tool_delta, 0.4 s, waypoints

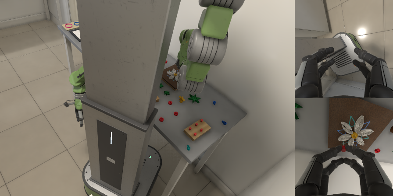R 325 766 984, 20 94 28, -83 1 56, 4, tips 18 -10 146, 18 10 146, -18 6 144, -18 -6 144. L -230 1031 734, 9 91 -41, -44 41 80, 50, tips 18 33 147, 18 -33 147, -18 -33 147, -18 33 147. Base. Camera 1630, 10 73 68, 99 -13 0

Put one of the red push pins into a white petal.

R504502509499500500496t500507497i500490496m500493497r500508497 L500500500500500500501t500500500i500500500m500500500r500500500 B500500500
